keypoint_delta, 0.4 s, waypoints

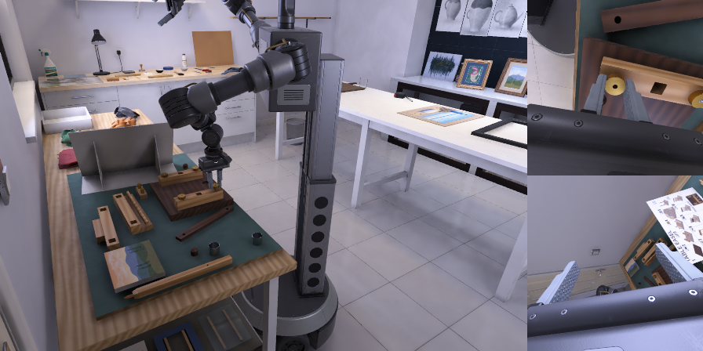R -445 15 1620, -53 50 -69, -7 78 62, 110. L -184 634 1231, 0 100 0, -85 0 -52, 26. Base. Camera 736, 1 43 90, 100 -1 0

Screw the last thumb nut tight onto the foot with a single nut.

R500499498500502501500501502 L500507499522500514477500487 B500500500
